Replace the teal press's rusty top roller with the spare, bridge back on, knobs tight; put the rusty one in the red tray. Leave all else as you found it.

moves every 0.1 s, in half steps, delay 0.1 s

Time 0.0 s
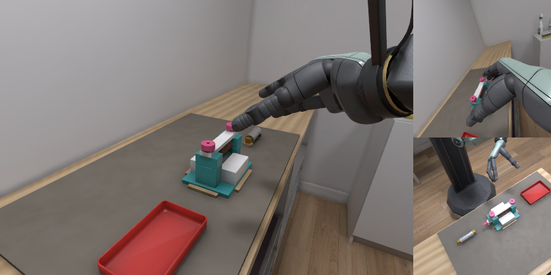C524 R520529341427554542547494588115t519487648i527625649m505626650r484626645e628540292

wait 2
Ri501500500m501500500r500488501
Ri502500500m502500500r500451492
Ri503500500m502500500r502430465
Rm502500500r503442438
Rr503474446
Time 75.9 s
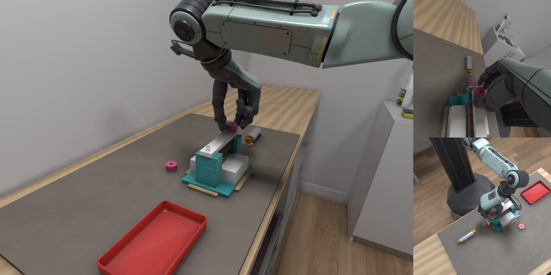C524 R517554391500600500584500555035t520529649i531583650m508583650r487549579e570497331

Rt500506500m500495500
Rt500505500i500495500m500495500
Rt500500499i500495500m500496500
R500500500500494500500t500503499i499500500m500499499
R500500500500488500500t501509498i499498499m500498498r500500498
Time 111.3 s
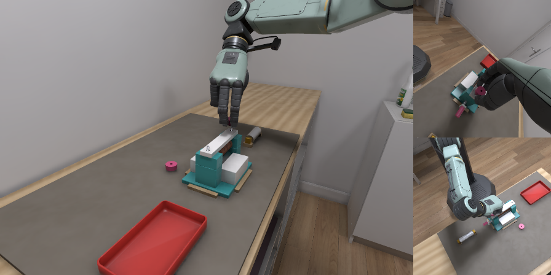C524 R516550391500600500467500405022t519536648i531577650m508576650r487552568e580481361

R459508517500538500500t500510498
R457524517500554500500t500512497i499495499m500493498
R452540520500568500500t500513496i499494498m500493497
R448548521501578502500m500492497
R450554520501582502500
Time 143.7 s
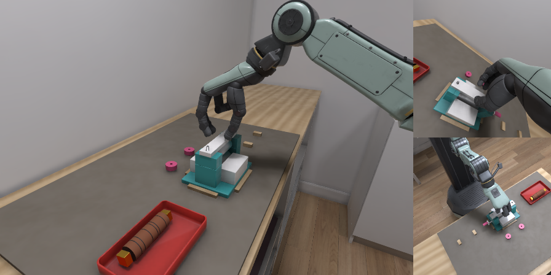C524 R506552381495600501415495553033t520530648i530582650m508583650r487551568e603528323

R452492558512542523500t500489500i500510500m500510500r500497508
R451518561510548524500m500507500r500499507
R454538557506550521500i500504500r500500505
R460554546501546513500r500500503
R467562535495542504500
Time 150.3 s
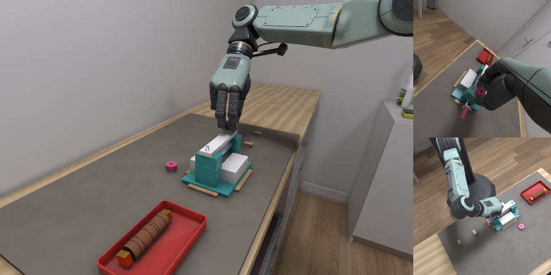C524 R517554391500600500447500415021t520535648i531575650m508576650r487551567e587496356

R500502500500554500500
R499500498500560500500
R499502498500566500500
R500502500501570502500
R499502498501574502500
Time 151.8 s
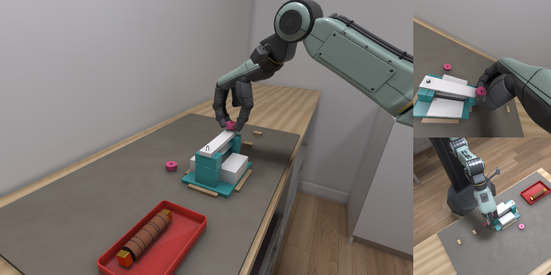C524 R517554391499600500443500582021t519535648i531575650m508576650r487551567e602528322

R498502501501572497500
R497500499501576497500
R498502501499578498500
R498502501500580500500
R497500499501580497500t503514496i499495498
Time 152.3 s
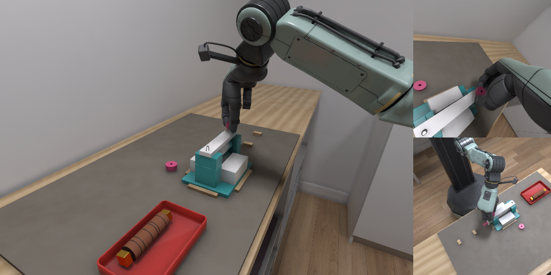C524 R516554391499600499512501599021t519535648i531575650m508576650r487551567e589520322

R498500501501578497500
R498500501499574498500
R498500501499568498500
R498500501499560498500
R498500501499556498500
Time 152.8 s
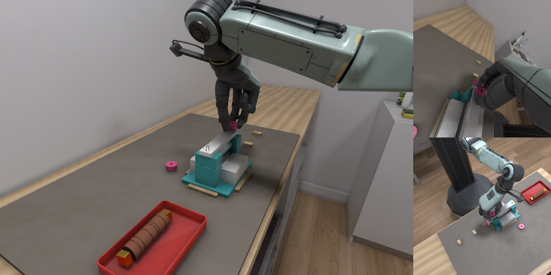C524 R516554391500600500573500568021t519536648i531576649m508576650r487551567e572502329

R499500503500548500500
R499500503500540500500
R498500501498534501500
R498500501498526501500
R501500502499516498500i499493499m499492497
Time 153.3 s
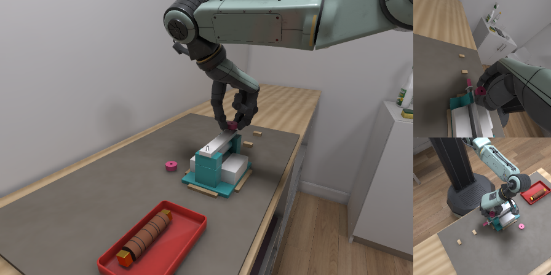C524 R516554391500600500594500535021t520536648i531576649m508576650r487551567e563483337

hold
hold
R500500500
Rt502512497i499494498m500494497
Rt501505499i500497499m500497499
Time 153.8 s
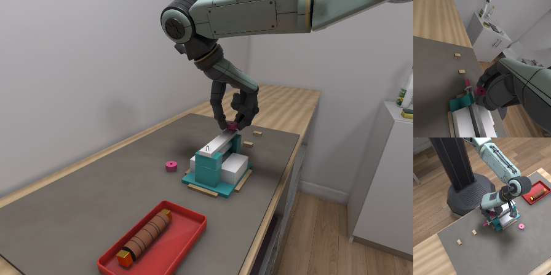C524 R516554391501600500595499530021t520536648i531576650m508576650r487551567e562479338

R500500500498498501500t499500500i500501500m500501500
R498500501498490501500t500499500
R498502501500480500500i500501500m500501500
R500500500501472502500t500499500i500501500
R500500500501464502500t500498500i500502500m500502500
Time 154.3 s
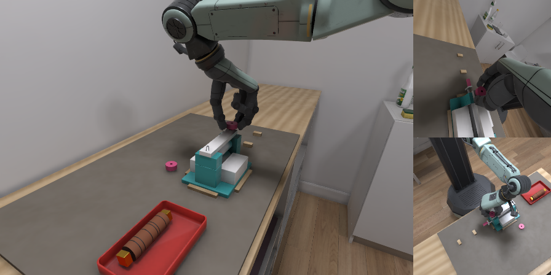C524 R516554391500600500592500540025t520534648i531577650m508578650r487551567e566490335

R500500500502456499500t500495500i500504500m500504500
R499500498502450499500t500496500m500504500
R501502497500444500500t500498500i500503500m500503500r500499502
R502502499500438500500i500502500r500498506
R500500500500432500500r500499508
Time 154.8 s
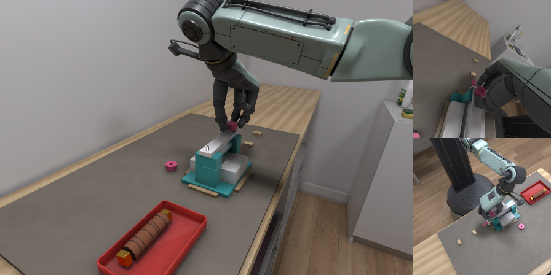C524 R516554391500600500568500574033t519530648i531581650m508582650r487551567e575506328

R500500500500426500500r500499507
R502502499501422502500r500499506
R502502499501422502500r500499504
R500500500500424500500r500499503
R501500502500426500500
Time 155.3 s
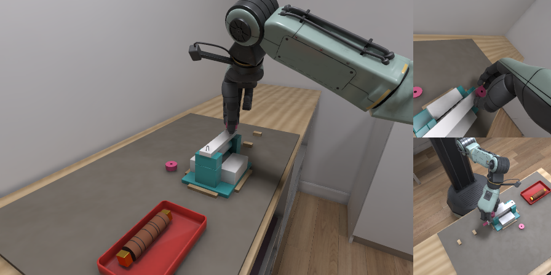C524 R516554391500600500502500600034t519530648i531583650m508583650r487549578e592522322

R500502500501426502500
R500502500499428503500
R500500500499430503500
R500500500498432501500
R500502500498432501500
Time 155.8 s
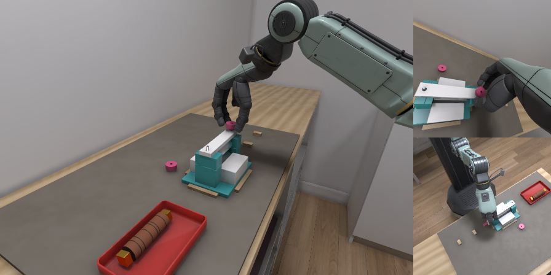C524 R516554391500600501437500577034t519530648i531583650m508583650r487548580e604528323

R499500503498430501500
R499502503498430501500
R500502500498430501500
R500500500498428501500
R500500500498426501500
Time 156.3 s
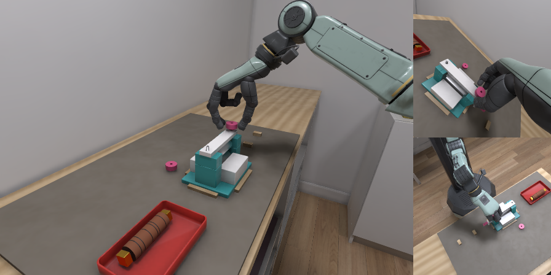C524 R516554391500600501402500521034t519530648i531583650m508583650r487548580e605525332

R500500500497426499500
R501500502497424499500
R498498501497424499500
R500498500497428499500
R500498500497436499500
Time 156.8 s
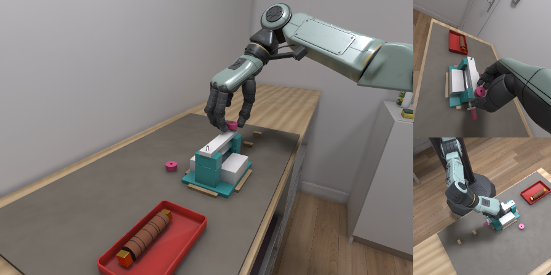C524 R516555391500600501417500445034t519530648i531583650m508583650r487548580e594508350

R500498500498444501500
R500498500500450500500
R500498500500458500500
R500498500500464500500
R500500500502472499500
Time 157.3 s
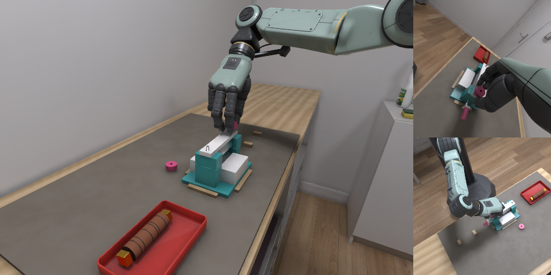C524 R516554391499600500450500413034t519530648i531583650m508583650r487548580e585492358

R500500500502482499500
R500500500500492500500
hold
hold
R500498500i500498500m500499500
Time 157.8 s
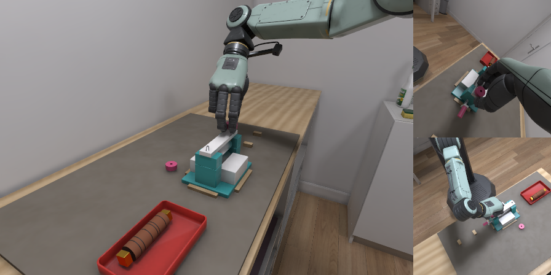C524 R516554391500600500464500407034t519530648i531583650m508583650r487548580e581482361

R501498497t500503501i500495500m500495500
R501498497t500504501i500494500
R500500500499502498500t500504500i500494500m500495500
R500500500500506500500i500499500m501500500
R500500500500512500500t500505498i499498499m500499499
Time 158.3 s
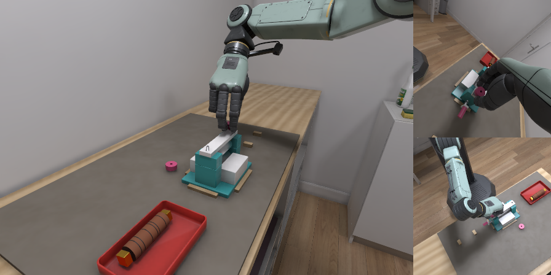C524 R516554391500600500462500407025t520533649i531577650m508577650r487548580e582484360

R500500500500524500500t501510497i499496498m500497498r500500497
R500500500500534500500t502515496i499493498m500494498r500500496
R501500497500540500500
R499498498500548500500i499493498r500500496
R499498498500554500500
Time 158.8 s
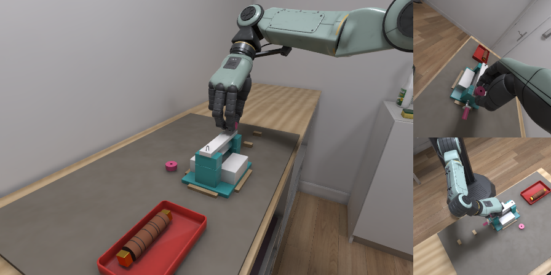C524 R516554392500600500437500422022t518535648i531576650m508575649r487548576e590501354

R499500498500560500500r500500497
R499500498501566502500r500501497
R499498498501572502500
R499498498500576500500r500501497
R499500498500576500500
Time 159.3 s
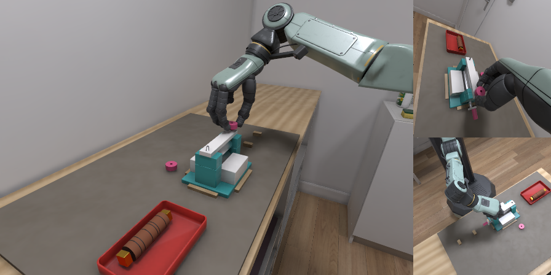C524 R517554391500600500403500475022t518535648i531576649m508575649r487549571e601519341

R497500499502574499500t504514497m499496498r500501498
R497498499502572499500
R497498499502570499500r500502499
R497500499502570499500
R497500499502570499500
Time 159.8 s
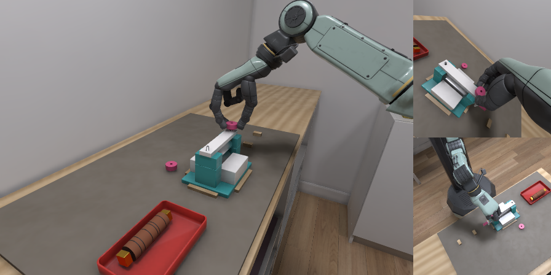C524 R517554391500600499410501544021t518535648i531576649m507575649r487551568e606527328

R497498499502570499500
R497500499502572499500
R496500502502572499500
R496498502501570497500
R496500502501572497500
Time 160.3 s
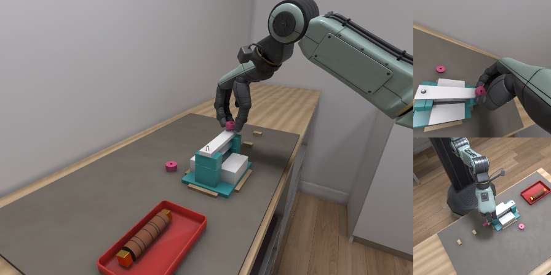C524 R517554391499600499458500591021t518535648i531576649m507575649r487552568e600527322

R496500502501574497500
R498498501501576497500
R498500501501578497500
R496500502501578497500
R498498501499576498500t505513496r500500499
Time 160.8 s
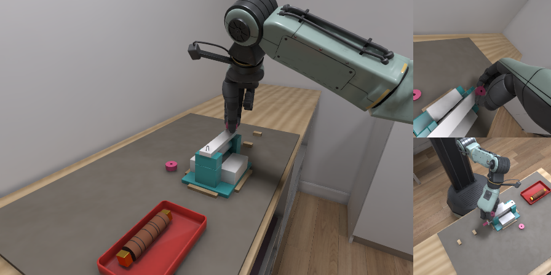C524 R517554391499600500522501597021t518535648i531576649m507575648r487552568e588519322

R499498503499572498500
R499498503498566496500
R498498501498560496500
R499498503499554498500
R499498503499548498500
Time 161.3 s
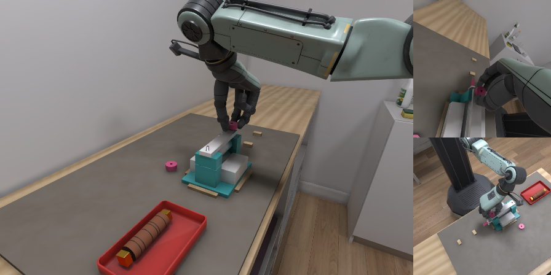C524 R516554391500600500581500559021t519536648i531576649m507576649r487552567e570497331

R499498503499540498500
R499498503500534500500
R501498502498526501500
R501498502497516499500
hold
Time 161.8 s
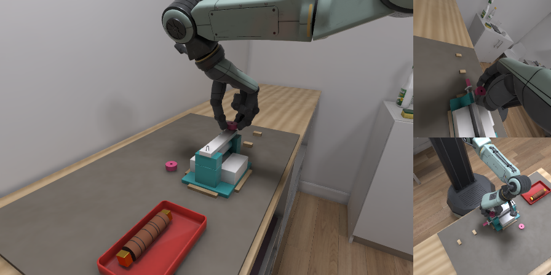C524 R516554391500600501595500531021t519536648i531576649m507576649r487552567e563482337

hold
R503498501500500500500
hold
R501498502
hold
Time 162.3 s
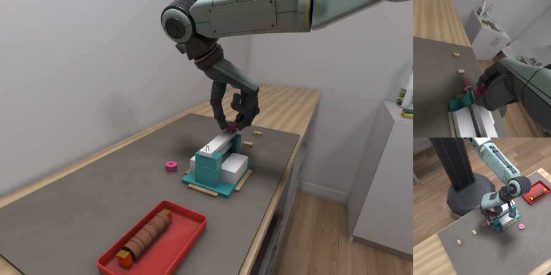C524 R516554391500600500596500528021t520536648i531576649m507575648r487552567e562478338

hold
Rt502508498i499496499m500497499
R501498502500498500500t500501500i500499500m500499500
R501498502500488500500t500499500i500501500m500501500
R500498500500480500500
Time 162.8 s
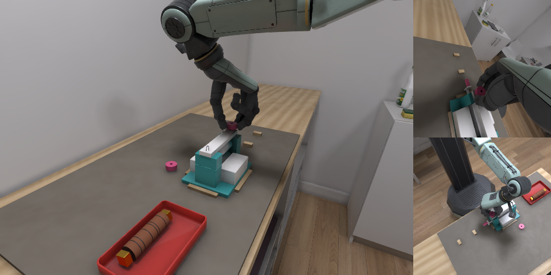C524 R516554391500600500596500529023t519534648i531577650m507576649r487552567e563482337

R500500500500472500500t500499500i500501500m500501500
R500500500500464500500i500501500m500501500
R500500500500460500500t500497500i500503500m500503500
R501502497499454498500
R501502497500448500500
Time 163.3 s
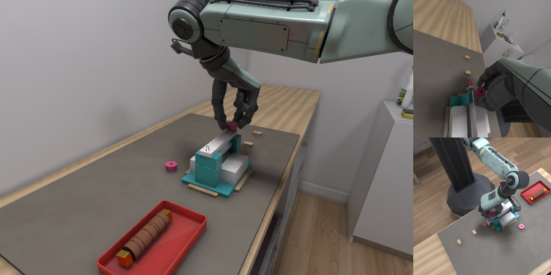C524 R516554392500600500581500558029t519532648i531579650m507579649r487552567e572500330

R500502500500442500500i500502500m500502500r500498505
R500500500502436499500r500498506
R502500499503430501500m501502500r500500508
R502502499501424502500t500499501m501501501r500499507
R502500499500422500500r500499506
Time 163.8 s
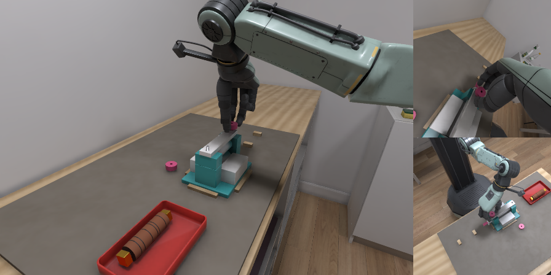C524 R516554391500600500532500595032t519531648i531582650m508582649r487550575e587519323

R500500500500424500500i500501500
R500502500500424500500
R501502502500426500500
R500500500499428503500
R500500500499428503500
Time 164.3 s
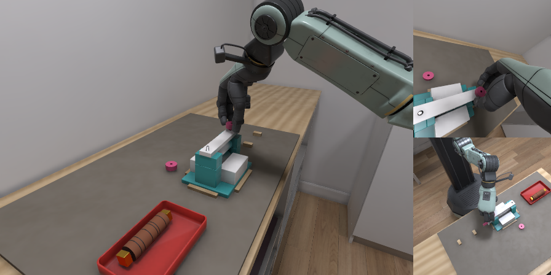C524 R516554391501600500460500592034t519530649i531583650m508582650r487549579e601527322

R498500501498430501500
R498502501498432501500
R498502501498432501500
R500500500498430501500
R500500500496428502500
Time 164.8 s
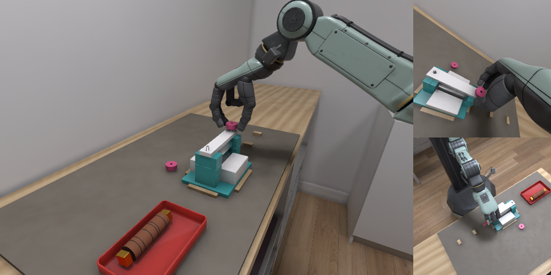C524 R516554391501600501415500552034t519530649i531583650m508582650r487549579e605528327

R498500501496428502500
R499500503498428501500
R501500502498424501500
R500500500497422499500
R500498500497422499500
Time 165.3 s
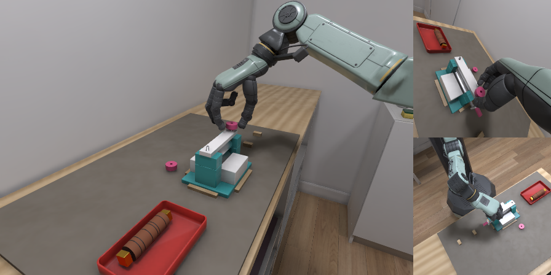C524 R516554391500600501401500484034t519530649i531583650m508582650r487549579e602520340

R500498500497426499500
R500498500497434499500
R500498500498440501500
R500498500500446500500
R500498500500454500500
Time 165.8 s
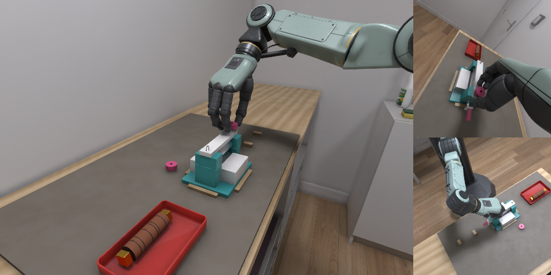C524 R516554391500600500433500426034t519530649i531583650m508582650r487549579e591501354

R500498500500462500500
R500498500500470500500
R499498498499478498500
R500500500501488497500
hold
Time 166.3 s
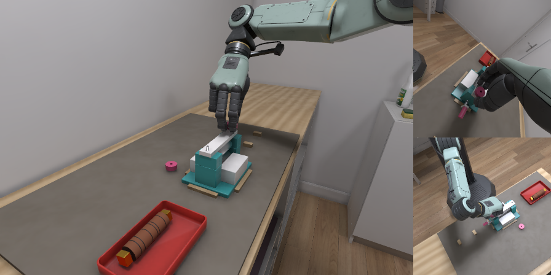C524 R516554391500600499462499407034t519530649i531583650m508582650r487549579e582484360

R500500500500500500500
hold
hold
Rt500503500i500499500m500498500
Rt500506500i500496500m500495500
Rt500506500m500495500
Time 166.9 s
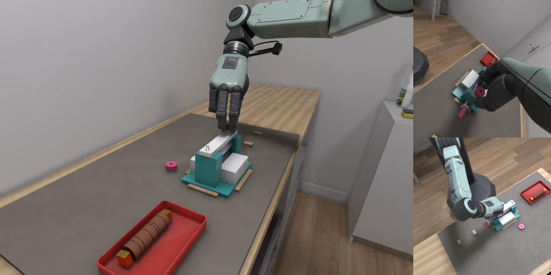C524 R516554391500600500464500407032t519531649i531582650m508581650r487549579e581482361

R500500500500502500500t500505500i500496500m500495500
R500500500500508500500t500500499i500496500
R499500498500514500500t500505499i499500500m500499499
R499502498500522500500t501511497i499498499m500496498r500500498
R500500500500532500500t502517496i499496499m500494498r500500496
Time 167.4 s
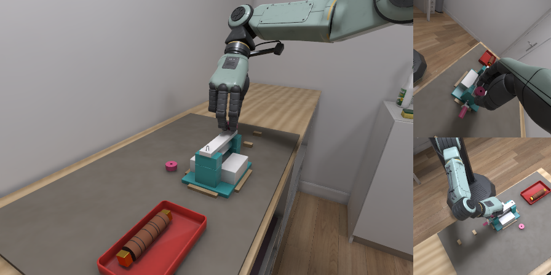C524 R516554391500600500457500410024t519534649i530578650m508576650r487549579e584489359

R501500497500538500500i499494499m499494498
R501500497501546502500t502516496m499493498r500500497
R499500498501554502500i499494498r500500497
R499500498500560500500r500500497
R499500498500566500500r500501497
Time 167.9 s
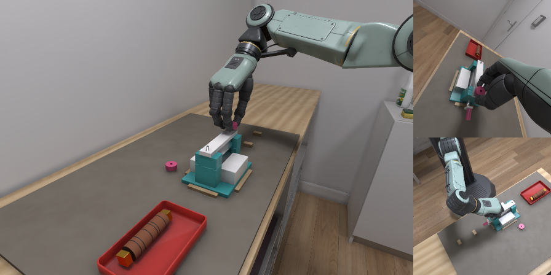C524 R517554392500600500422500437021t518536649i530577650m508575650r487549573e595508350

R499500498500572500500r500501497
R499500498500576500500
R497500499500578500500r500501497
R497500499501576502500
R497500497503574501500
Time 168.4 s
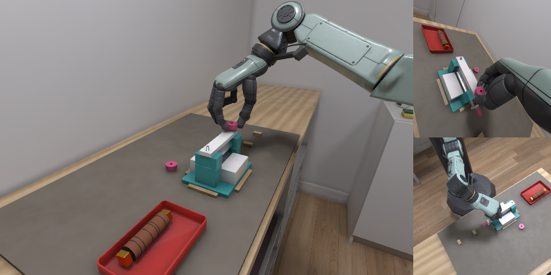C524 R517554392500600499400500503021t518536649i530577649m508575650r487550569e604523335

R497500499502572499500t503516496r499501499
R497500499502570499500
R497500499502570499500
R496500500502570499500
R496500500502570499500
